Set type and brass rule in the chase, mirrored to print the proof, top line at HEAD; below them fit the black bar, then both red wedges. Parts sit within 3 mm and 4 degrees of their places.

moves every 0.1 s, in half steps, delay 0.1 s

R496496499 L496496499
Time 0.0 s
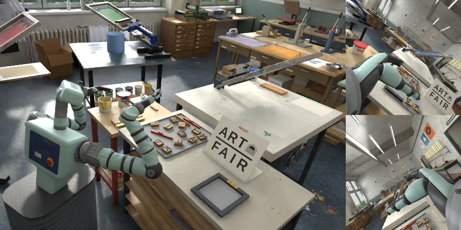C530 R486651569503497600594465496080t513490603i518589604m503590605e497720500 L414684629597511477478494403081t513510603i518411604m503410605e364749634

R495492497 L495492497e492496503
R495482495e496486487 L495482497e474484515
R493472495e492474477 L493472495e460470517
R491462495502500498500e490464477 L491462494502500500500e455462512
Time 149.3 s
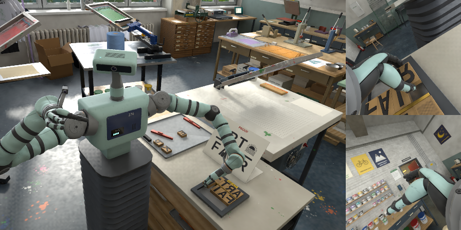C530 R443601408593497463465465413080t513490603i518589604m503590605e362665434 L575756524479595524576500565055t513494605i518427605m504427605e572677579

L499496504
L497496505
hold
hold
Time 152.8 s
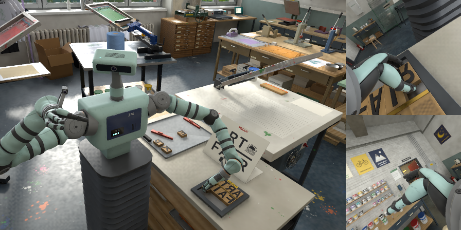C530 R443601408593497463465465413080t513490603i518589604m503590605e362665434 L575764523480595524576499565058t513496605i518426605m504426605e571683576

Lt500502500i500498500m500498500
Lt500503500i500497500m500497500
Lm500497500
Lt500501500m500497500
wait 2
Lm500501500
hold
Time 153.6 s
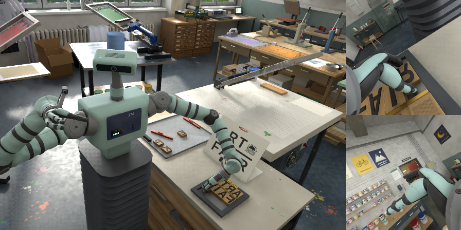C530 R443601408593497463465465413080t513490603i518589604m503590605e362665434 L575765523480595524576499565065t513499605i518422605m504421605e571683576

L498494500505500493500
L498490498514498485500
L496488499521500480500i500499500m500499500
L494488499522500476500t500501500
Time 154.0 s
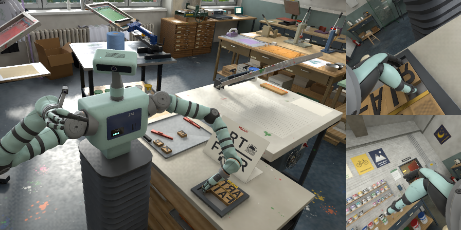C530 R443601408593497463465465413080t513490603i518589604m503590605e362665434 L575764523487594531575489565064t513499605i518422605m504422605e572681576

L500492502515500481500i500499500
L510496510507500493500
L517498517
L519498517
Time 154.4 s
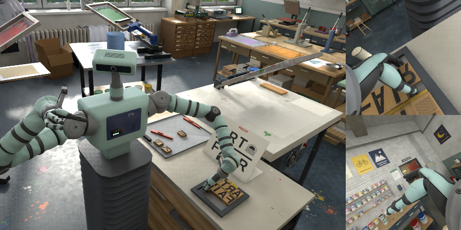C530 R443601407593497463465465413080t513490603i518589604m503590605e362665434 L576762525497592540573475563066t513500605i518421605m504421605e573677575

L515498514
L508498509
L503498506
hold
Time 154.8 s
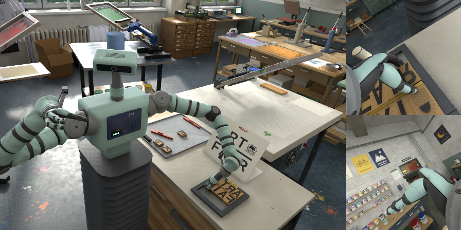C530 R443601408593497463465465413080t513490603i518589604m503590605e362665434 L579762527497592540573475563066t513500605i518421605m504421605e573677576

Lm499500501
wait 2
L498496500
L496488499
L495476497
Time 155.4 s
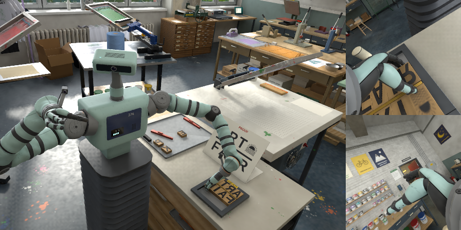C530 R443601408593497463465465413080t513490603i518589604m503590605e362665434 L579762527497592540573475563066t513500605i518421605m503421606e573676576

L496466499t500501500m500499499
L491466508498500500500t500496500i500506500m500505499
L483472519494500503500t500490500i500512500m500511500
L469476540487502506500t500490500i500512500m500512500
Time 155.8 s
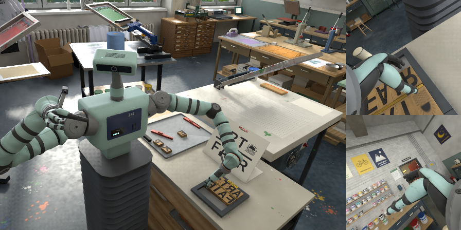C530 R443601407593497463465465413080t513490603i518589604m503590605e362665434 L578756527497592539573476563062t513498605i518424605m503423605e573671581

L450478562480502512500t500490500i500512500m500512500
L438480576474502515500t500491500i500505500m500505500
L431482583472502515500t500492500i500505500m500505500
L430486584474500515500t500497500m500504500
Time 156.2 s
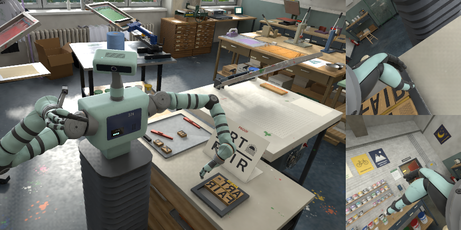C530 R443601408593497463465465413080t513490603i518589604m503590605e362665434 L568752538491596526576489565039t513488605i518437605m503435605e570666595

L430488584474500515500i500501500m500501500
L428488584474500513500t500495499i500505499m500503499
L428490584476500512500t500499500i500501500m500501500
L428492584477500510500t500494499i500504500m500503500
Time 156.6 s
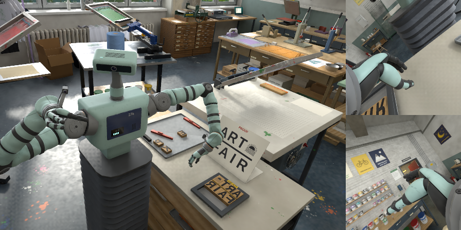C530 R443601408593497463465465413080t513490603i518589604m503590605e362665434 L552749556483598506576510565033t513484605i518439605m503438605e562655611

L430494584479498508500t500501500i500498500m500501500
L429494582483498505500t500501500
L429496582484498503500t500502500i500498500
L427496582486498500500
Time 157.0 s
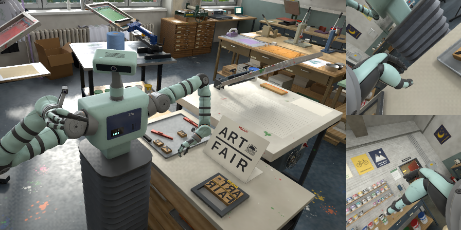C530 R443601408593497463465465413080t513490603i518589604m503590605e362665434 L536748574478597490574524563029t513481604i518440605m503440605e556645617

L427496582487498498500
L429498580489498498500
L429498580491498495500
L427498580492498491500
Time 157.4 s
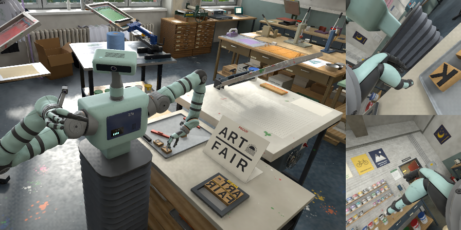C530 R443601408593497463465465413080t513490603i518589604m503590605e362665434 L520748592479596480573529562030t513482604i518439605m503440605e553641619

L427500580494500489500
L427502580496500487500
L427502578497498484500
L427502578501498484500
